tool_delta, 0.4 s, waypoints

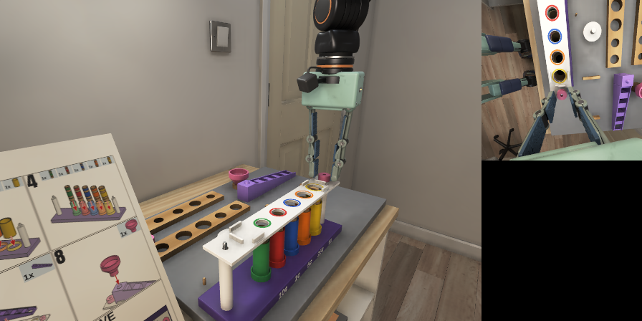R 166 186 508, 0 100 0, -85 0 53, 30. Base. Camera 345, 0 32 95, 100 1 0

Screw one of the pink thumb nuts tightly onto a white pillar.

R500500499499500395500 B500500500
